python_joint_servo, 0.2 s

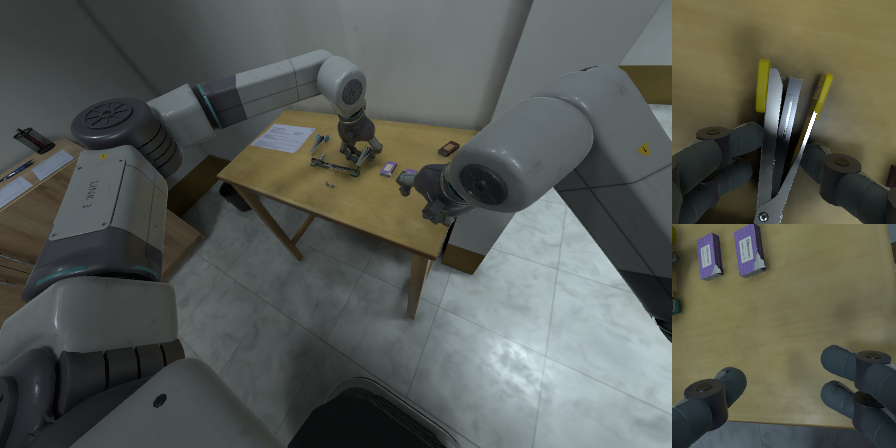R joints 78 8 -48 105 -136 96 -12, 581 128 89, 36 42 -83, -9 -87 -48, 43, tips 0 -31 146, 12 29 147, -12 29 147. L joints -50 126 66 82 -89 69 -52, 743 342 19, 24 5 -97, 17 -98 -1, 23, tips 0 18 145, 12 -19 146, -12 -26 146. Torso joints 60. Camera 293 51 451, 39 46 -80, 51 -83 -23
right.servo_j([1.365, 0.137, -0.846, 1.841, -2.370, 1.677, -0.213])
right.gripper.move(0.043)
right.move_thumb(0.000, -0.031, 0.146)
right.move_index(0.012, 0.029, 0.147)
right.move_middle(-0.012, 0.029, 0.147)
left.servo_j([-0.871, 2.205, 1.155, 1.427, -1.545, 1.211, -0.914])
left.gripper.move(0.023)
left.move_thumb(0.000, 0.018, 0.145)
left.move_index(0.012, -0.019, 0.146)
left.move_middle(-0.012, -0.026, 0.146)
torso.move(0.060)

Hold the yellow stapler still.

right.servo_j([1.367, 0.136, -0.845, 1.841, -2.370, 1.678, -0.212])
right.move_index(0.012, 0.030, 0.147)
right.move_middle(-0.012, 0.030, 0.147)
left.servo_j([-0.873, 2.200, 1.155, 1.431, -1.542, 1.204, -0.914])
left.gripper.move(0.002)
left.move_thumb(0.000, 0.011, 0.143)
left.move_index(0.012, -0.012, 0.144)
left.move_middle(-0.012, -0.018, 0.144)
